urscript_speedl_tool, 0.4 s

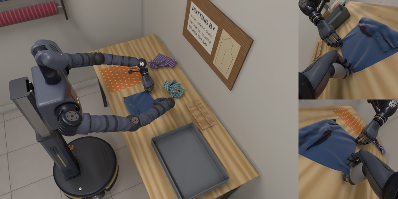R 79 1399 987, 0 100 1, -46 -1 89, 35, tips 15 22 124, 21 72 125, 4 72 125, -12 73 121, -28 75 109. L -7 1399 1158, 0 100 0, -46 0 89, 0, tips 14 -39 125, 22 -48 125, 2 -47 125, -12 -47 122, -28 -49 109. Base. Camera 1414, 1 79 61, 100 -1 0

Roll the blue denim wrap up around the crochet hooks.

speedl(in_tool([0.002, 0.001, 0.010, -0.02, 0.01, 0.00]), a=5) # right
rq_move(162) # right
set_thumb([0.000, 0.000, 0.000]) # right
set_index([0.000, 0.000, 0.000]) # right
set_middle([0.000, 0.000, 0.000]) # right
set_ring([0.000, 0.000, 0.000]) # right
set_little([0.000, 0.000, 0.000]) # right
speedl(in_tool([0.000, 0.000, 0.000, 0.00, 0.00, 0.00]), a=5) # left
rq_move(254) # left
set_thumb([0.000, 0.000, 0.000]) # left
set_index([0.000, 0.000, 0.000]) # left
set_middle([0.000, 0.000, 0.000]) # left
set_ring([0.000, 0.000, 0.000]) # left
set_little([0.000, 0.000, 0.000]) # left
set_base([0.000, 0.000, 0.000])
